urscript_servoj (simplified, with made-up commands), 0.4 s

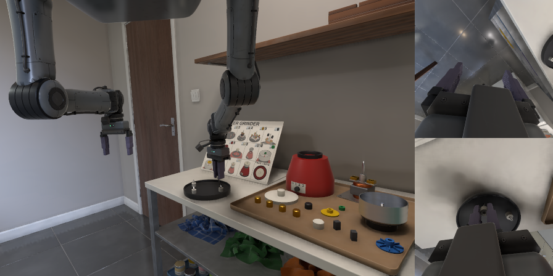R joints 8 -1 -12 64 -2 -73 62, 449 -167 58, 0 0 -100, -74 -67 0, 17. L joints -8 2 -6 104 14 -96 -16, 381 234 189, 0 0 -100, -15 -99 0, 94. Torso joints 711. Base. Camera -559 -178 365, 99 5 -14, 5 -100 -5
right: servoj([0.1469, -0.0134, -0.2056, 1.1252, -0.0430, -1.2707, 1.0860])
right: rq_move(209)
left: servoj([-0.1463, 0.0399, -0.1100, 1.8166, 0.2448, -1.6715, -0.2829])
left: rq_move(0)
set_torso([0.711])
set_base([0.000, 0.000, 0.0000])

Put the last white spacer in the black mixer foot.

right: servoj([0.1891, -0.0220, -0.2089, 0.9879, -0.0347, -1.1748, 1.0809])
right: rq_move(220)
